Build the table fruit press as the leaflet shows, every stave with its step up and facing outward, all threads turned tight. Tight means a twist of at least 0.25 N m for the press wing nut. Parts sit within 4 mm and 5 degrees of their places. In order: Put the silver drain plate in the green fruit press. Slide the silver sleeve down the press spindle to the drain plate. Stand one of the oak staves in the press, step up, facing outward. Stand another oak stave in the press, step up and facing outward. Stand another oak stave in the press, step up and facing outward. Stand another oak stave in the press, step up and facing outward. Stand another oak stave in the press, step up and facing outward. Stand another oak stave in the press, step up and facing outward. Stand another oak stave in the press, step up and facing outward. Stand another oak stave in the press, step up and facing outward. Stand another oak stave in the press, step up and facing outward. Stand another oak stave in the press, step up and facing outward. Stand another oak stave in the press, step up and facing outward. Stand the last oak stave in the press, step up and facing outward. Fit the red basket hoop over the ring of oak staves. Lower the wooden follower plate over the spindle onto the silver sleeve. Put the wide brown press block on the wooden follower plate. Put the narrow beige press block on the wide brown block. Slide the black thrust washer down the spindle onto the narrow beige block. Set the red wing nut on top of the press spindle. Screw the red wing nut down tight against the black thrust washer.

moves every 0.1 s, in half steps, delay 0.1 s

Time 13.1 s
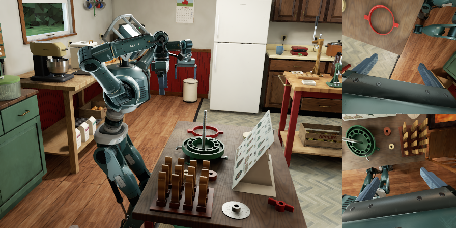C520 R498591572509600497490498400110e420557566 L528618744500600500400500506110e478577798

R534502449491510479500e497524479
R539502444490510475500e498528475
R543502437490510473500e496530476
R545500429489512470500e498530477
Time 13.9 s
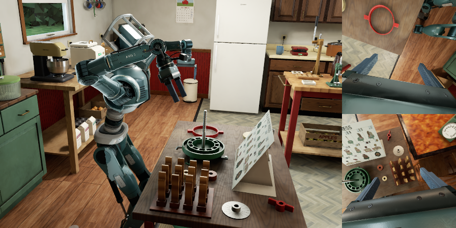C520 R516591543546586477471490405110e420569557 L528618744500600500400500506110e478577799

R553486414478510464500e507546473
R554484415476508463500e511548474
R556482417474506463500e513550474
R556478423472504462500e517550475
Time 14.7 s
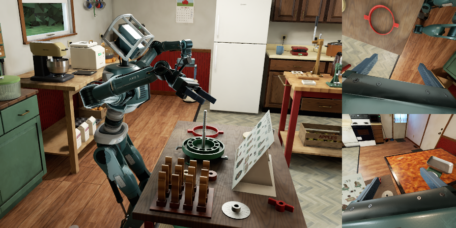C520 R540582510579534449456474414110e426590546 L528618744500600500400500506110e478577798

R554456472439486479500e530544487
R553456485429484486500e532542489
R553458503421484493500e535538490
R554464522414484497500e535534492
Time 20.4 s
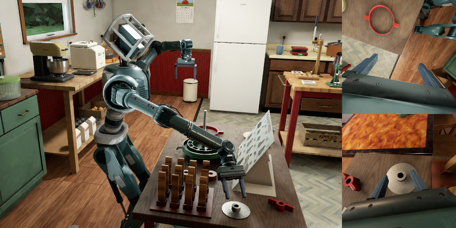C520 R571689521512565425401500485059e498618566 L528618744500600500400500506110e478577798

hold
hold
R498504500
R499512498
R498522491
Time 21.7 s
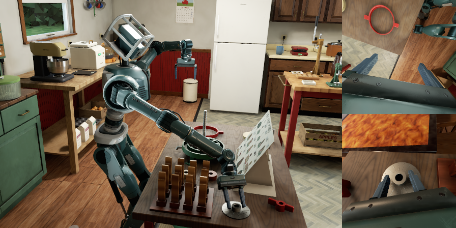C520 R572697516511566425401500485046e500625570 L528618744500600500400500506110e478577798

R500500500500500500460
R500500500500500500490
R500498500500500500490
R500488500500500500490
R499472504
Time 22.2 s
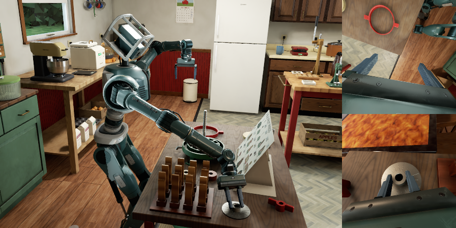C520 R572697516511566425401500485036e500625570 L528618744500600500400500506110e478577798

R497442514500498500500
R495416530500494500500e475432459
R492400541500490500500e464420456
R489398553500490500500
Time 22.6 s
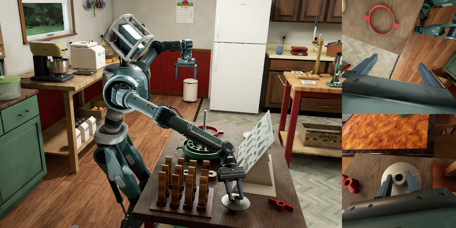C520 R571686519513566426402500483036e497616564 L528618744500600500400500506110e478577798

R487404567500488500500
R488412580500484500500
R485426593500480500500
R484438603498478500500
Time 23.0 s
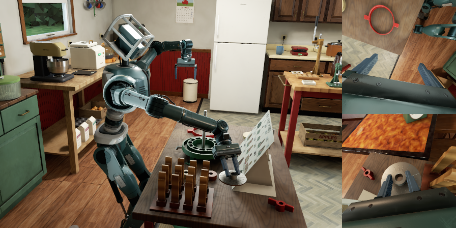C520 R569666533521566428404500473036e488603557 L528618744500600500400500506110e478577798

R483444609498478500500
R482446611500478500500
R482446613500476500500
R484444612500476500500
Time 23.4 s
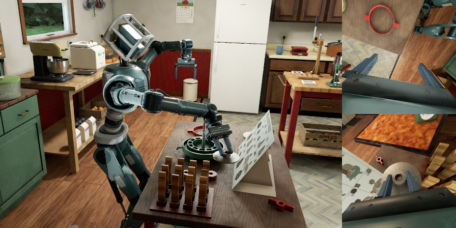C520 R565654556532566432410500457036e485597555 L528618744500600500400500506110e478577798

R484444613500478500500e514466518
R482444613500478500500e519464523
R482446613498476500500e522466526
R482446613498476500500e529468534
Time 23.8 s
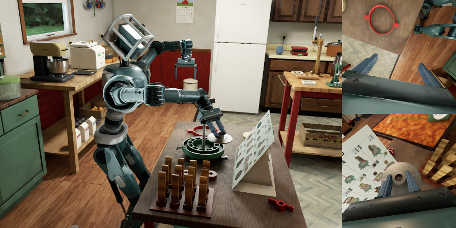C520 R561642580544566439419500442036e487590558 L528618744500600500400500506110e478577798

R482446613500476500500e529462540
R481446615500476500500
R481448615500476498500
R481456617500476498500
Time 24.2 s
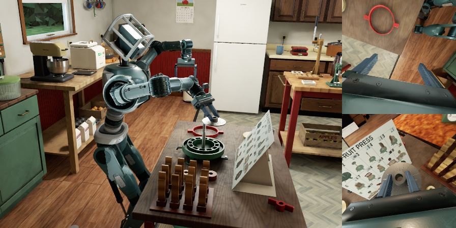C520 R557631604554566447430500428036e493583566 L528618744500600500400500506110e478577798

R481470615500478500500
R481482607500478500500
R486492581500482500500
R491496553500488500500
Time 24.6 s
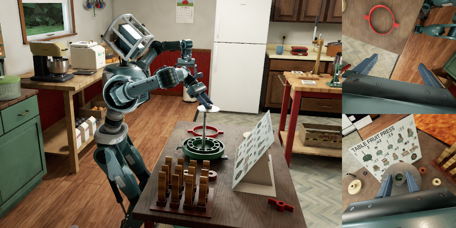C520 R553624628562566458444500417036e500577579 L528618744500600500400500506110e478577798

R496498526
hold
R500498500
hold
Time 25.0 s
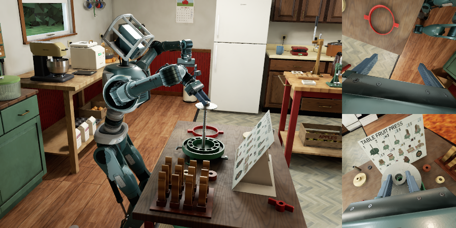C520 R551624635564566461448500415035e503576583 L528618744500600500400500506110e478577798

hold
R498502500499500498500
R498508501
R497516503
R495520503
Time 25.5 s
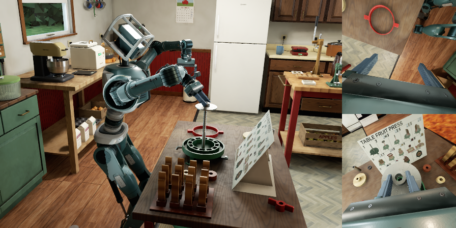C520 R551626635565565461448500415035e503576583 L528618744500600500400500506110e478577798

R496524501
R498526500
R500528500
R500528500
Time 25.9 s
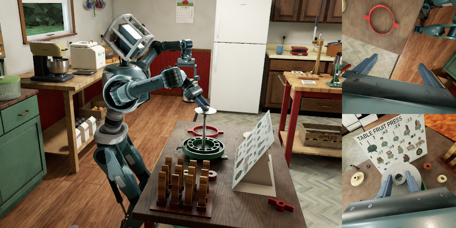C520 R551631636565565461448500415036e505579584 L528618744500600500400500506110e478577798

R498536500
R500542500
R500552500e512520509
R500558500e514524510
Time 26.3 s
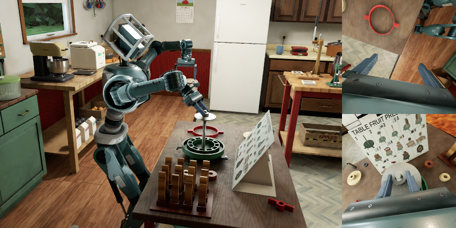C520 R551640636565565461448500415036e507583584 L528618744500600500400500506110e478577798

R500562500e516530510
R500564500e516534510
R500564500e515532514
R500564498e514536512
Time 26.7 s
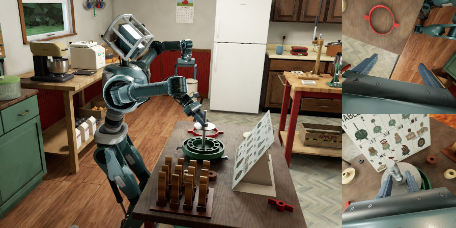C520 R551654636565565461448500415036e510589587 L528618744500600500400500506110e478577798

R500564498
R500564498
R500564498498500500500
R500562498
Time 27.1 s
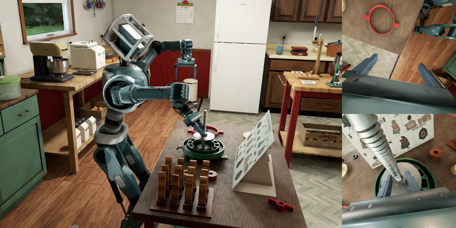C520 R551669636565565461448501415036e513597589 L528618744500600500400500506110e478577798

R500560498
R500556498
R500544498
R500530500
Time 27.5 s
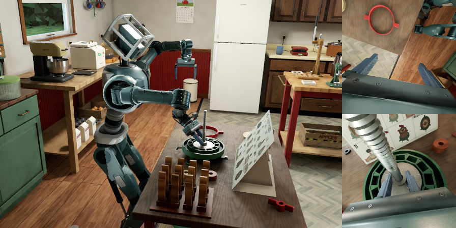C520 R551680636565565461448500415036e515606592 L528618744500600500400500506110e478577798

R500518500
R500508500
hold
hold
R500502498500500500517
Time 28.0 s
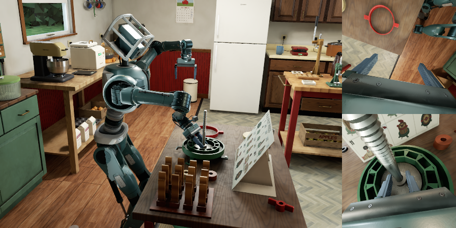C520 R551685636565565461448500415035e516609593 L528618744500600500400500506110e478577798

hold
R500502500
hold
L502500500500502500460
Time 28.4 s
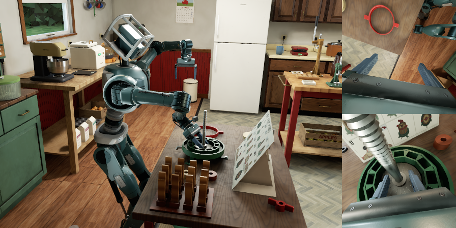C520 R551685635565565461448500415052e516609593 L528618744500600500400500506110e478577798

R495496503 L507504504498510500460
R488490507 L516512510496522501460
R476476515 L530520520493540502460
R466464520 L542528529489554503462
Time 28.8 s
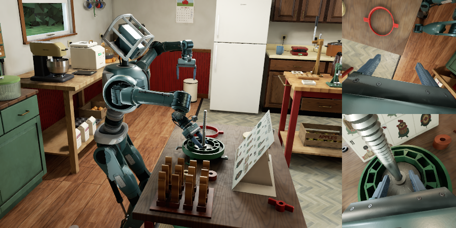C520 R550684636565565461448500415052e516608593 L529619745499600498401500514091e479578799

R457454514503500505500 L549532533486564505500
R454446503506500510500 L551534535488568507500
R456438477512500519500 L548534537490570508500
R460436453517500529500 L546534540489570510500
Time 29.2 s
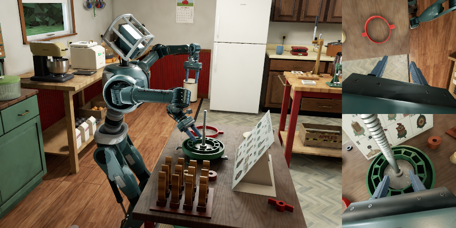C520 R541675639563568462448500414052e515603592 L539626752492599491417499556055e483583799

R463434435520502534500 L541534541491570510500
R464434429522502534500 L541534541493570511500e544500472
R464432429522500534500 L540534545495570513500
R464430429522500536500 L540532547495570513500
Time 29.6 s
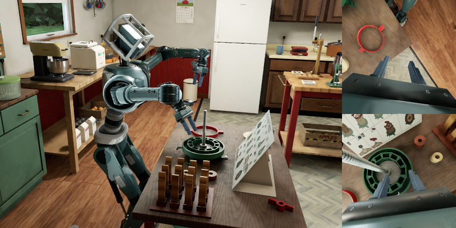C520 R533660626545585473448500415052e499593568 L549634761479597491457498590053e492585795

R464430429522500536500 L537534551499570514500
R464430429522500534500 L536534552501570513500
R466432432520500534500 L536534554503570513500
R469436436519500532500 L536534554505570514500
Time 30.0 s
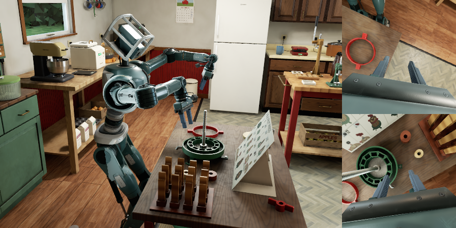C520 R525645611520597489448501415052e476592551 L557641772466594504507499600053e502588786

R477452453515500524500 L535534556505570514500
R485470467508500517500 L537532559507570512500
R492486483502500509500 L536532563510570511500
L534534562512570509500
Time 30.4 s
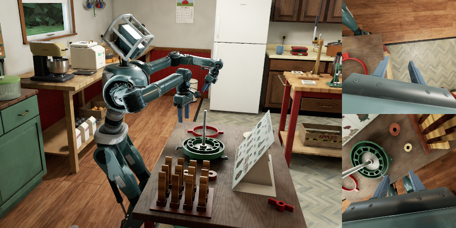C520 R519634600502600500449501414052e466594547 L565648784464590525556499583053e510592779

R500500500 L534532562513570507500
L534532562513570507500
L533532564513570505500
L533532564516568502500e474518537
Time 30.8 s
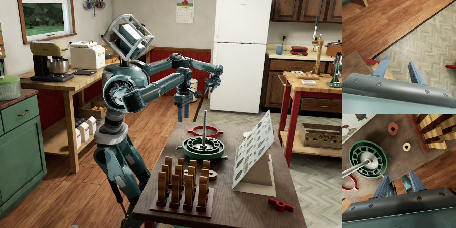C520 R519633599501600500448500414052e466594547 L572656798478584549590499543053e511595779

L533532564516568500500e466524545
L532532562515568500500e464522547
L532532562515570500500e452522550
L530530561515568498500e446526550
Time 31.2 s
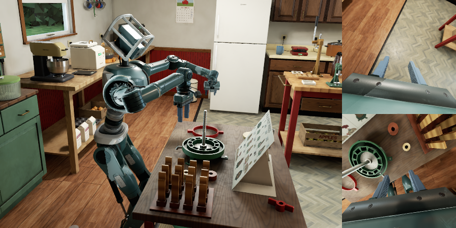C520 R519634599501600500448500414052e466594547 L580663812506578563600499492053e505599787

R500500500 L528532561514568493500e442524549
L526530560513568491500e441518545
L523530557513566491500e445526540
L520528550510560492500e455530530
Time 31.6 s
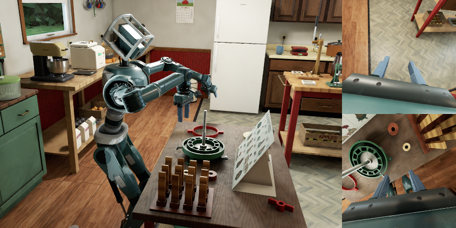C520 R519633599501600500448500414052e466594547 L586670825541570558582499443053e493604798

L515522539508546494500
L510512525506530493500
L505504512503514497500
hold
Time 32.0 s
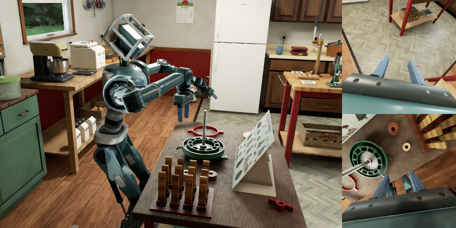C520 R519633599501600500448500414052e466594547 L589674833563564544557500418053e486609802

hold
hold
B499500497
B499501490
L500500500 B499503479
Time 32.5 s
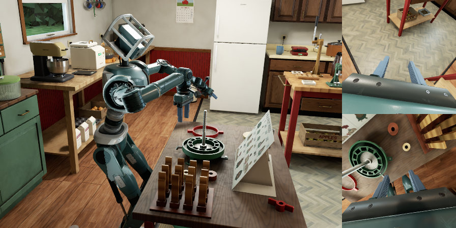C520 R519633599501600500448500415052e466594547 L590675833564564543556500417053e487609802

B498504467
B497505456
B497507447
B496508440
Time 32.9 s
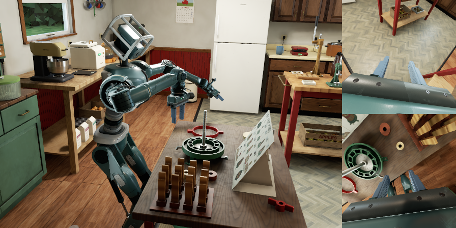C520 R510633593501600500440500420052e453594546 L603675820568564537548500412053e497609798

B496509433
B496509428
B495509424
B495510422
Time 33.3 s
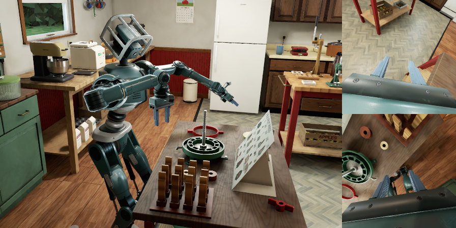C520 R491633583501600500426500433052e425594549 L627675787573564523529500404053e519609787

B495510423
B496510425
B496509428
B496509433
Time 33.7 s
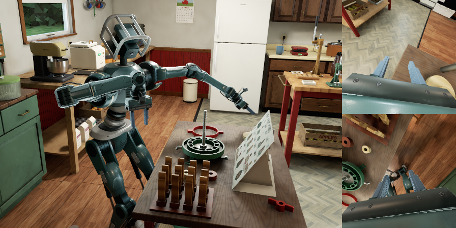C520 R465633577501600499412500453052e393594559 L646675743577564505506500400053e541609768

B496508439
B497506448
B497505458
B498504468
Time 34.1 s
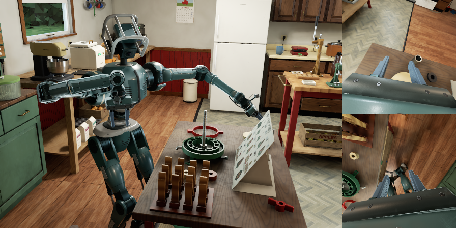C520 R445633577501600499405500470052e371594572 L653675706576564491488500401053e554609750

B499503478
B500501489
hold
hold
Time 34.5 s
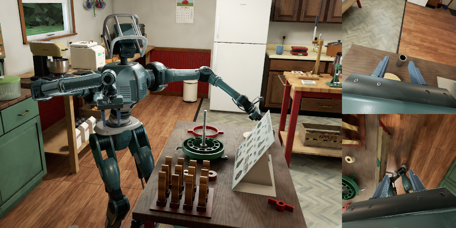C520 R437633577501600499403500477052e363594578 L654675691575564485480500402053e559609742

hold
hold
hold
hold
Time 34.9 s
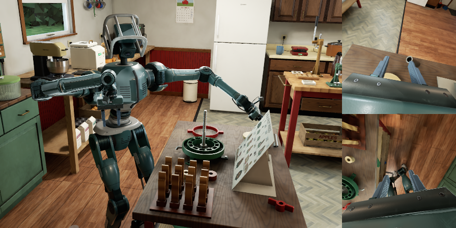C520 R437633577500600499403500477052e363594578 L654675692575564485480500402053e559609743

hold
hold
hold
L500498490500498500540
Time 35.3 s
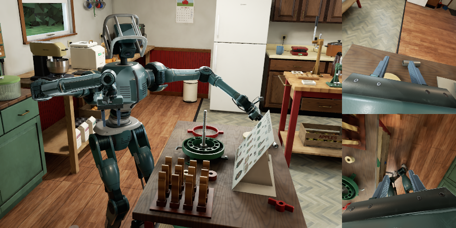C520 R437633577500600499403500477052e363594578 L654675691575564485480500402053e559609743

L500496477500494500540
L498492460500488500540
L497490448500484500538
L499488440500482500500
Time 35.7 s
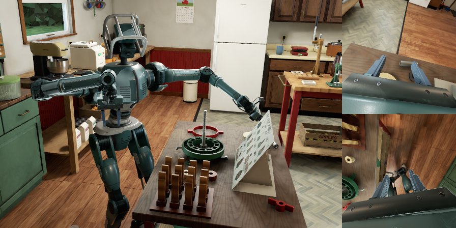C520 R437633577500600499403500477052e363594578 L654674687576564489485500401074e560609738

L498490442500482502500
L499492456500488502500
L499494473500492500500
L499496487
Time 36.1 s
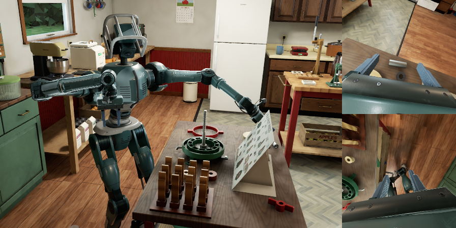C520 R437634577500600499403500477052e363594578 L653671675576564497497500400103e562609726

hold
hold
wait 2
R500504500 L500504500
R500516500e500516500 L500518500e500514498
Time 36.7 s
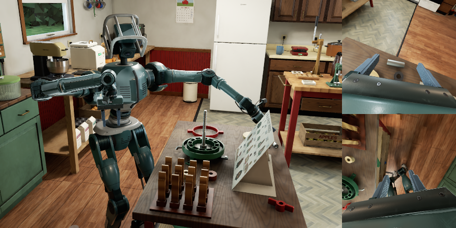C520 R437634577500600499403500477052e363594578 L653671673577564499498500400103e562609724

R500532500e500534500 L500534500e500532498
R500546500e500544500 L500546500e500544498
R500552500e498546500 L500550498e501546496
R500546500e498542500 L500544500e501542496
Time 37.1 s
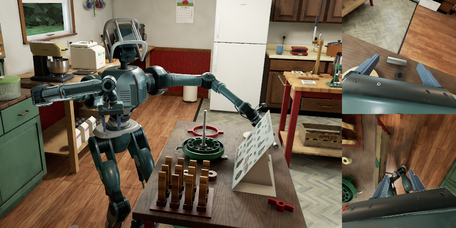C520 R437642577500600499403500477052e363600578 L653679673577564499499500400103e562615723

R500538500e500536500 L500538500e500538498
R500532500e500532500 L500532500e500534500
R500530500e500532500 L500530500e500532500
R500528500e502532500 L500530500e500532500
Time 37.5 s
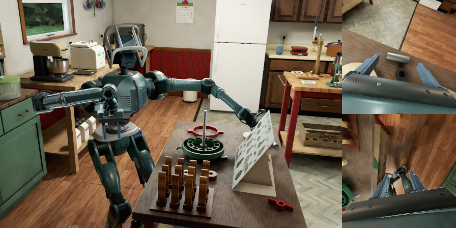C520 R437650577500600499403500477052e363609578 L653688673577564499498500400103e562624723

R500520500e502528500 L500520500e499528504
hold
hold
hold
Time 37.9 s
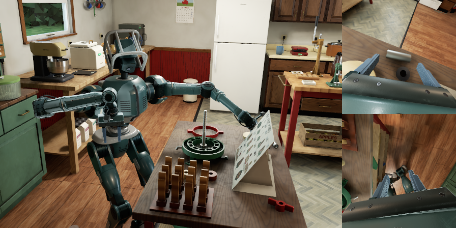C520 R437653577500600499403500477052e363614578 L653691673577564499498500400103e562629724

hold
hold
L506506501
L514512501
L523518500
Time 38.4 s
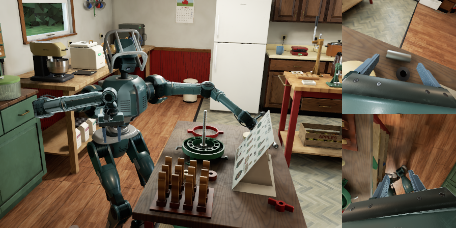C520 R437653577500600499403500477052e363614578 L654691673577564499499500400103e562629723

L529524501
L531524500
L527522501
L518516501
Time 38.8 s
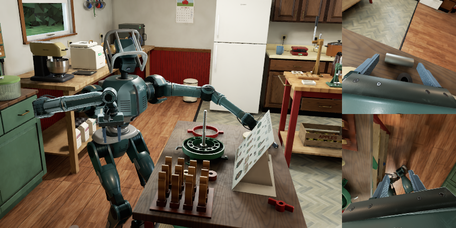C520 R437653577500600499403500477052e363614578 L660696673577564499499500400103e562634716

L510510500
L504504499
hold
hold
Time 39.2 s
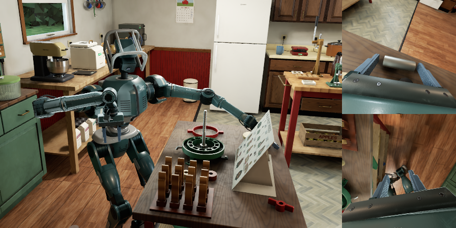C520 R437653577500600499403500477052e363614578 L662698673577564499498500400103e561637712

L500500500500500500460
L500500500500500500460
L500500500500500500460
L500500500500500500460
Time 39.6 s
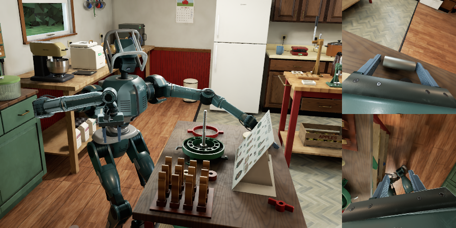C520 R437653577500600499403500477052e363614578 L662698673577564499498500400090e561637712

L500500500500500500460
L500500500500500500460
L500500500500500500490
L500496500500500500490
L500492500500500500490
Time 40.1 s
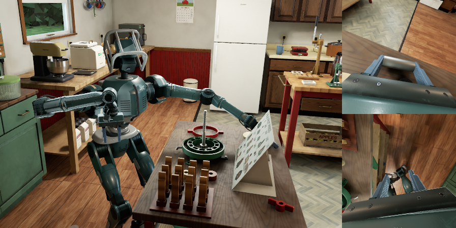C520 R437653577500600499403500477052e363614578 L662698673577564499498500400076e561637712

L500486500
L500482500
L500484500
L500488500
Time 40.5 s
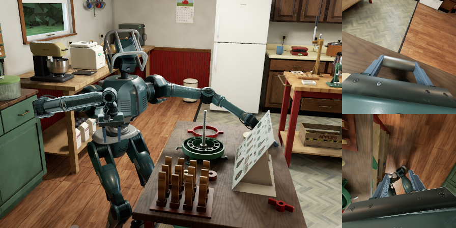C520 R437653577500600499403500477052e363614578 L662695673577564499498500400076e561636713

hold
hold
hold
R500496500 L500494500
R500484500e500484500 L500482500e500482498
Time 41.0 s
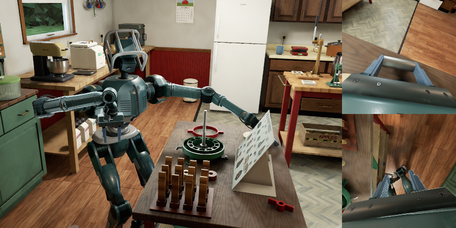C520 R437653577500600499403500477052e363614578 L662694673577564499498500400076e561635714

R500468500e500466500 L500466500e500466498
R500454500e500456500 L498452500e500454498
R500448500e502454500 L498448501e501450502
R500450500e502454500 L500448502e501454502
